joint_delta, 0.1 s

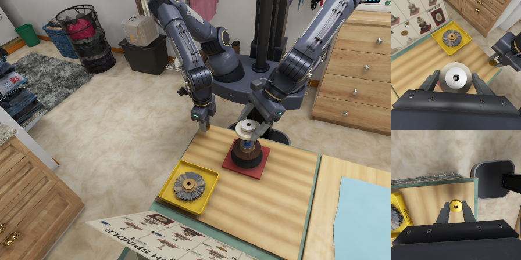R joints -1 40 27 99 -41 61 -41, 458 -81 70, 0 0 -100, -100 0 0, 29. L joints -11 18 -2 104 4 33 138, 516 102 185, 41 -41 -82, -71 -71 0, 79. Torso joints 511. Base. Camera 1016 240 752, -56 -38 -74, -44 89 -12

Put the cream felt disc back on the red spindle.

R500500500500500500500472 L501502500501501497499489 B500500500
